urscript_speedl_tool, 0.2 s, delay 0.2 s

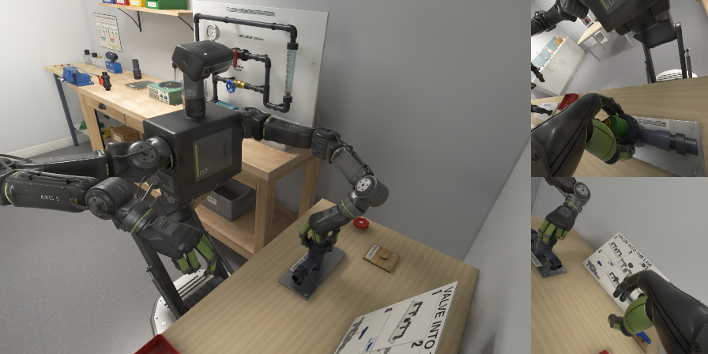R -112 492 441, 33 94 -9, 90 -34 -26, 30, tips 15 24 124, 24 69 125, 7 70 125, -10 40 66, -21 39 60. L 188 608 660, 0 100 -1, 100 0 -3, 54, tips 17 -11 124, 24 -80 126, 6 -80 125, -10 -43 56, -22 -42 51. Base. Camera 713, 3 51 86, 100 -5 0

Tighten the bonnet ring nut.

speedl(in_tool([0.000, 0.000, 0.000, 0.00, 0.00, 0.00]), a=5) # right
rq_move(175) # right
set_thumb([0.000, 0.000, 0.000]) # right
set_index([0.000, 0.000, 0.000]) # right
set_middle([0.000, 0.000, 0.000]) # right
set_ring([0.000, 0.000, 0.000]) # right
set_little([0.000, 0.000, 0.000]) # right
speedl(in_tool([0.003, 0.000, 0.000, 0.01, -0.02, 0.11]), a=5) # left
rq_move(153) # left
set_thumb([0.000, 0.000, 0.000]) # left
set_index([0.000, 0.000, 0.000]) # left
set_middle([0.000, 0.000, 0.000]) # left
set_ring([0.000, 0.000, 0.000]) # left
set_little([0.000, 0.000, 0.000]) # left
set_base([0.000, 0.000, 0.00])
